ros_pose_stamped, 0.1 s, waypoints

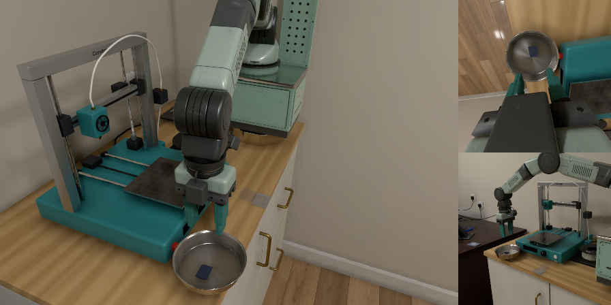R 629 89 135, 0 0 -100, 3 -100 0, 46. Camera 1026 289 558, -79 -32 -52, -38 92 2
pose: {position: {x: 0.6289, y: 0.0887, z: 0.1353}, orientation: {x: -1.000, y: -0.017, z: 0.000, w: 0.000}}
gripper: {position: 0.0464}

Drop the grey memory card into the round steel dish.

finished: true
